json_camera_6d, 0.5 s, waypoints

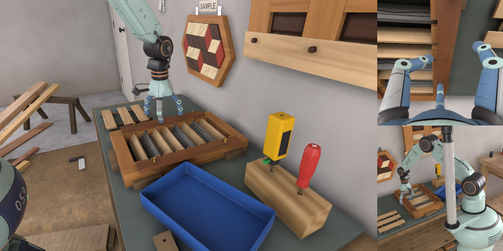R -100 -34 812, -1 87 49, 2 -49 87, 102, tips 0 -24 147, 66 38 147, -66 39 147. Base. Camera 1207, 0 -88 -47
{"arm": {"position": [-0.100, -0.034, 0.812], "rotation": [-1.000, -0.020, 0.017, 0.025, -0.487, 0.873], "gripper": 0.102, "thumb": [0.000, -0.024, 0.147], "index": [0.066, 0.038, 0.147], "middle": [-0.066, 0.039, 0.147]}, "base": [0.000, 0.000, 0.000]}

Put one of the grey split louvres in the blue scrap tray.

{"arm": {"position": [-0.110, -0.020, 0.813], "rotation": [-0.951, -0.166, 0.261, 0.309, -0.476, 0.823], "gripper": 0.103, "thumb": [0.000, -0.024, 0.147], "index": [0.066, 0.038, 0.147], "middle": [-0.066, 0.039, 0.147]}, "base": [0.000, 0.000, 0.000]}
